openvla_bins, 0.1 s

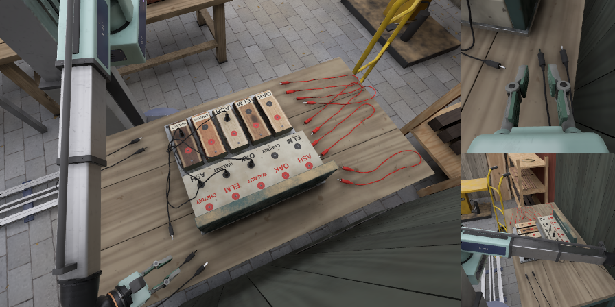R -169 320 660, 66 -22 72, 61 72 -33, 29. Base. Camera 1606, -1 -41 -91

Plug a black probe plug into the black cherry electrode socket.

135 128 136 128 128 128 78 128 128 128
